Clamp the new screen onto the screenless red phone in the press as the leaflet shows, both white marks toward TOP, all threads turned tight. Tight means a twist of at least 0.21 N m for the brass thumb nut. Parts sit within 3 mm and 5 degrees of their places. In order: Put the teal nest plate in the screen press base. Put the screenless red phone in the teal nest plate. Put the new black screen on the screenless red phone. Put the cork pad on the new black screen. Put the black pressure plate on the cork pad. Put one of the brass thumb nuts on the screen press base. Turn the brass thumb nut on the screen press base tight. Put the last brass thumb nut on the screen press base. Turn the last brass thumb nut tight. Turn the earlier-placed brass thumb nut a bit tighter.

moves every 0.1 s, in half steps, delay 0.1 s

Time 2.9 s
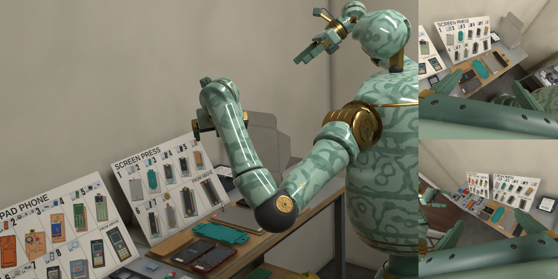C517 R561575686419556483491517598110e643583740 L497605608498564577599493509110e522625524

B529446512
B528448512
B526452511
B523459510
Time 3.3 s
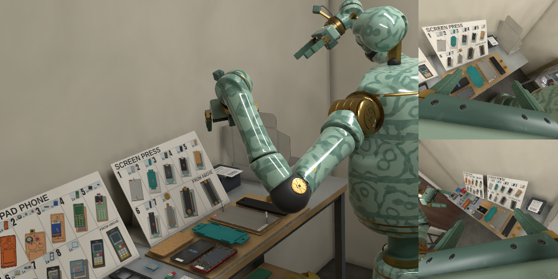C517 R565575710420556480488518598110e645583767 L504605629495564577599493513110e533625546

B518467508
B513475506
B508485503
hold
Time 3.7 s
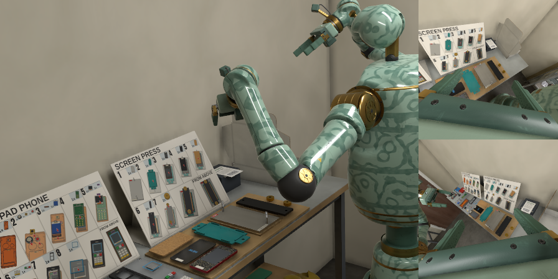C517 R567575723420556478485518597110e645583784 L508605641493564576599493515110e539625560

hold
hold
hold
hold
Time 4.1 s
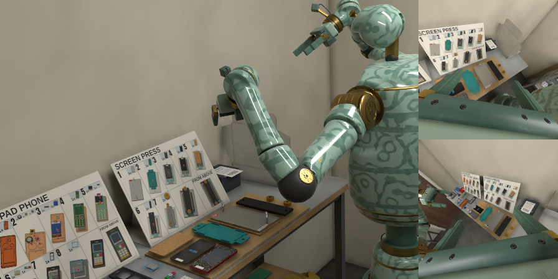C517 R567575723420556478486517597110e645583785 L508605641493564577599493515110e539625562

hold
L502498503501502502500
L506496510504508502500
L513494523508514502500
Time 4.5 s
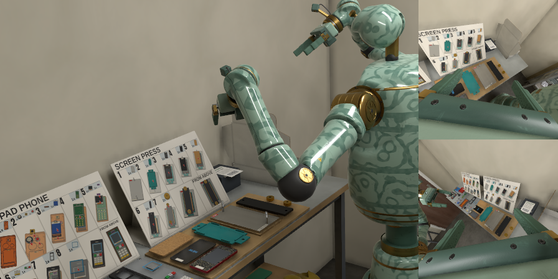C517 R567575723420556478486518597110e645583785 L508604642493563577599494513110e539625562

L518492536511518503500
L525486543515522503500e493496504
L531482549520528502500e491494505
L536476555527530503500e491496508
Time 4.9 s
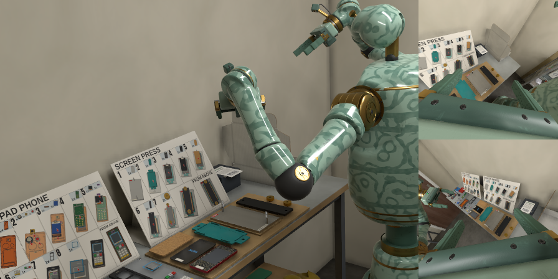C517 R567575723420556478486518597110e645583785 L512602650505556583600495498110e538625563

L542468561532530500500e489498509
L546462564536530495500e486498512
L548454563541528490500e486498512
L544446560545524486500e486496512
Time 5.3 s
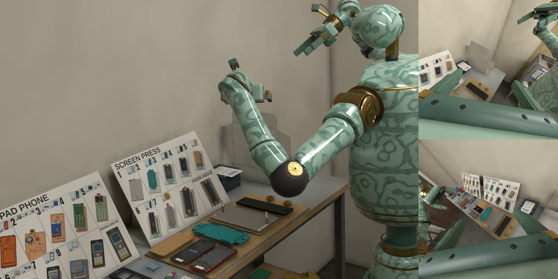C517 R567575723420556478486518597110e645583785 L522595663525535590597497474110e535623565

L535442556546518480500e486496512
L519440554546510471500e486496512
L501442550544500463500e487496514
L480450549539490459500e488496511
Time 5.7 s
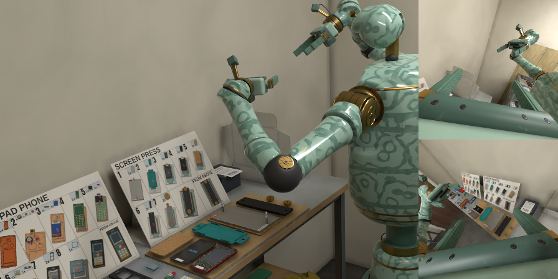C517 R567575723420556478486518597110e645583785 L528583676538499592592491462110e531621567

L456466548530482453500e488494511
L434492550521472449500e490494510
L417522548509464447500e491492508
L408554544494456450500e491488505
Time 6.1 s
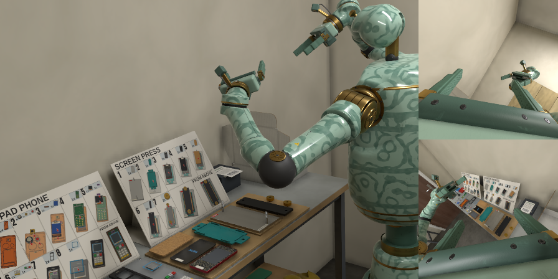C517 R567575723420556478486518597110e645583785 L517578687517470594590465473110e529619570

L411580537482452464500
L423602526469450479500
L433618511459452484500e496480500
L443630493450456489500e497482499
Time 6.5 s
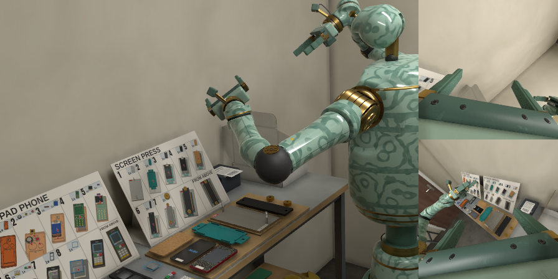C517 R567575723420556478486518597110e645583785 L498597694477486596582444511110e527616571

L458642478440462493500e498482497
L472644463436468493500e498482497
L483638450436476493500e500484496
L496628440439482494500e500484496
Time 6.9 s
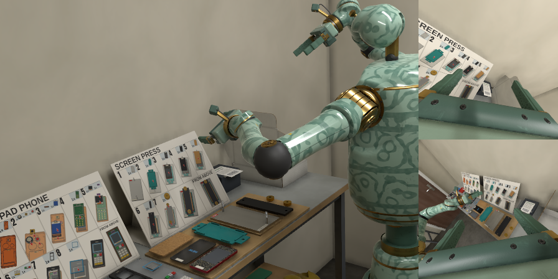C517 R567575723420556478486518597110e645583785 L490627688453528584570454555110e526613570

L504614435440488493500e500484496
L509598432443492493500
L515584434448496493500
L518570439455498494500
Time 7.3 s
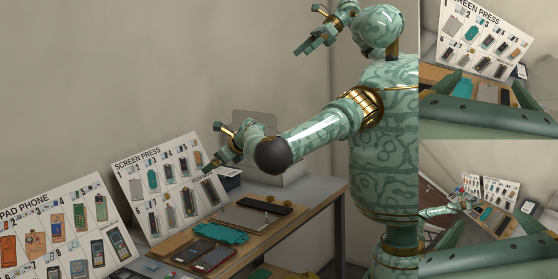C517 R567575723420556478486518597110e645583785 L491651674449562560564480575110e527610569

L518554448462500494500
L516540459472502495500
L511528471479502496500e498494501
L508514482486500496500
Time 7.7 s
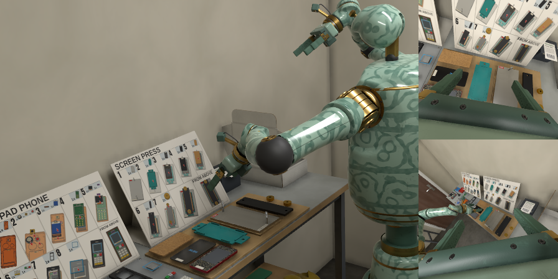C517 R567575723420556478486518597110e645583785 L494663663452577542564497577110e527609568

L502504492
hold
hold
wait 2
L503526501500500500486
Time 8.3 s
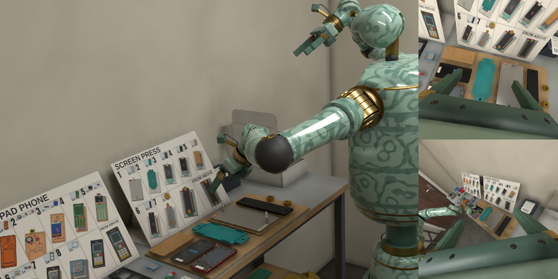C517 R567575723420556478486518597110e645583785 L495664661453579539564500577110e527608569

L503556501
L500578500
L502590499501500502500
L502588499
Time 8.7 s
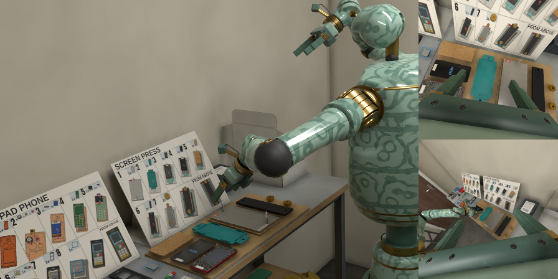C517 R567575723420556478486518597110e645583785 L495674662453579539564500577096e526613570

L502578499
L503562498
L502548499
L502526499
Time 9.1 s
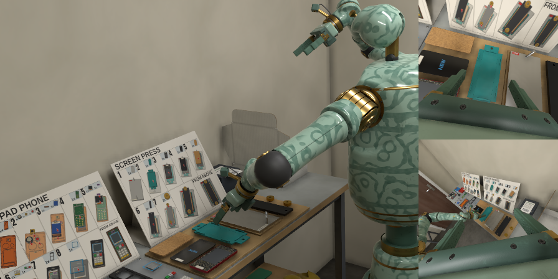C517 R567575723420556478486518597110e645583785 L495692661452579539564500577096e526621573

L502508499
hold
hold
hold
L485514513
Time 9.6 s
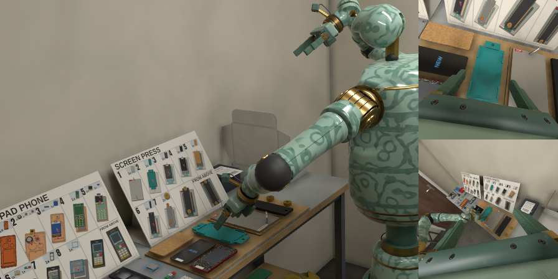C517 R567575723420556478486518597110e645583785 L495695661452579539564500577096e527622574

L468530525
L467536526
L475536521
L486530512
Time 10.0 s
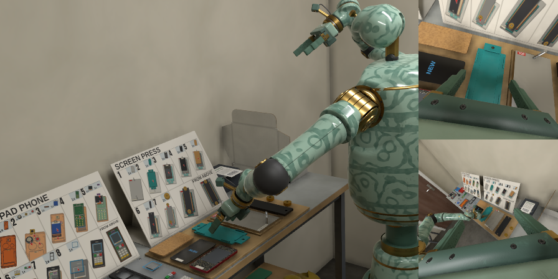C517 R567575723420556478486518597110e645583785 L490701666452579539564500577096e525628579

L495522503500500500500
L500512500
hold
hold
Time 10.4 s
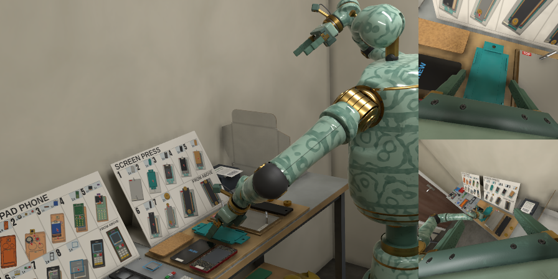C517 R567575723420556478486518597110e645583785 L488706667453579540564500577096e525631581

hold
L500500500500500500482
hold
hold
hold
